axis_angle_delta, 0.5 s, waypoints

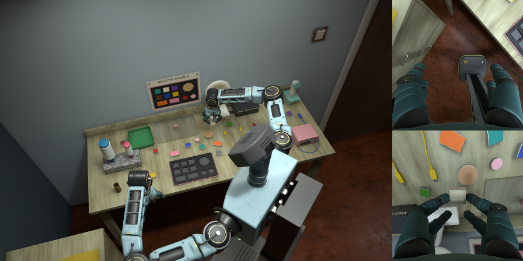R 534 -403 109, 12 -13 -99, 72 70 0, 28, tips 19 -22 131, 19 22 131, -19 19 131, -19 -20 131. L 408 242 247, 0 0 -100, 0 -100 0, 112, tips 19 66 131, 19 -66 131, -19 -66 131, -19 66 131. Base. Camera -140 545 1440, 41 -48 -78, -80 -59 -5

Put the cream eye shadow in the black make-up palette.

right position: -0.2 0.0 0.1; rotation: -0.03 -0.99 0.16 0.1; gripper: 2.4; thumb: 0.0 0.1 0.0; index: 0.0 -0.3 -0.1; middle: 0.0 0.0 0.0; ring: 0.0 0.0 0.0
left position: -0.2 -0.1 0.1; rotation: -0.07 -0.97 0.22 0.1
base: 3.2 3.6 5.3
